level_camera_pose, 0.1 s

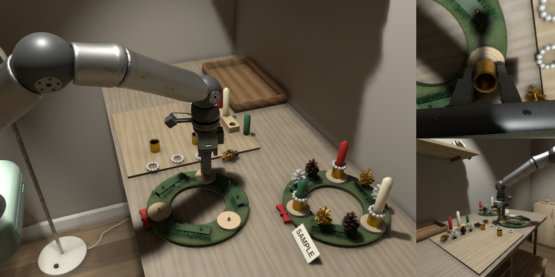R -14 628 770, -1 100 0, -12 0 99, 29. Camera 1572, -1 57 82, 100 1 0
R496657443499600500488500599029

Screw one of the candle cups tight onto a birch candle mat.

R496658443499600500488500599021
